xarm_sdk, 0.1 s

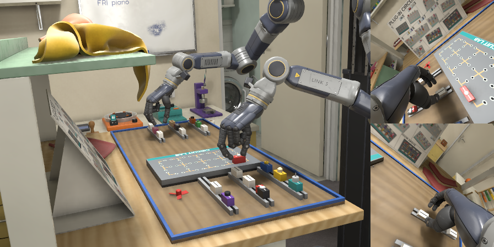R 546 -338 86, 0 0 -100, 100 0 0, 26, tips 15 26 125, 24 68 126, 6 67 125, -10 40 66, -22 39 59. L 460 142 88, -1 0 -100, -100 1 1, 25, tips 15 -27 124, 23 -67 125, 6 -67 126, -10 -40 66, -21 -39 59. Base. Camera 881 1039 424, -29 -92 -24, -95 32 -6
right.set_servo_cartesian([546.1, -337.9, 85.5, 179.9, -0.1, 89.9])
right.set_gripper_position(230)
right.move_thumb(15.1, 26.4, 124.6)
right.move_index(23.8, 67.8, 125.5)
right.move_middle(6.0, 66.8, 125.4)
right.move_ring(-10.0, 39.8, 65.7)
right.move_little(-21.6, 39.3, 59.1)
left.set_servo_cartesian([460.0, 141.7, 87.7, 179.7, 0.1, -90.5])
left.set_gripper_position(223)
left.move_thumb(14.8, -26.6, 124.5)
left.move_index(23.4, -66.8, 125.3)
left.move_middle(5.9, -66.9, 125.6)
left.move_ring(-9.8, -40.1, 65.7)
left.move_little(-21.3, -38.9, 59.2)
base.move(0.0, 0.0, 0.0)

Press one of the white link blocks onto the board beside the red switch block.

right.set_servo_cartesian([546.0, -337.7, 85.5, 179.9, -0.1, 89.9])
right.set_gripper_position(231)
right.move_thumb(15.2, 26.2, 124.6)
right.move_index(23.8, 67.7, 125.1)
right.move_middle(6.0, 67.0, 125.5)
right.move_ring(-10.1, 40.0, 66.4)
right.move_little(-21.3, 39.3, 59.5)
left.set_servo_cartesian([460.3, 142.1, 73.5, 179.7, 0.1, -90.6])
left.set_gripper_position(225)
left.move_thumb(14.9, -26.4, 124.5)
left.move_index(23.4, -66.6, 125.3)
left.move_middle(5.9, -66.8, 125.7)
left.move_ring(-9.9, -40.0, 65.7)
left.move_little(-21.1, -38.9, 59.3)
base.move(-0.2, -0.2, 0.0)
